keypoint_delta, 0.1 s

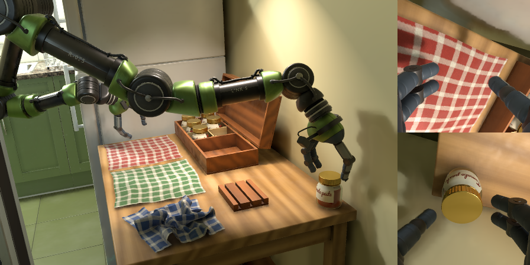R 294 427 892, 15 98 11, -60 0 80, 65, tips 0 -42 146, 12 40 146, -12 40 146. L -270 456 1414, 34 91 23, 75 -41 52, 59, tips 0 39 145, 12 -37 147, -12 -37 147. Base. Camera 522, -2 33 94, 100 7 0

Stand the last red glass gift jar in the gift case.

R500512500503499497498499504t500500500 L500500500503498503497502498t500500500i500500500m500500500 B500500500
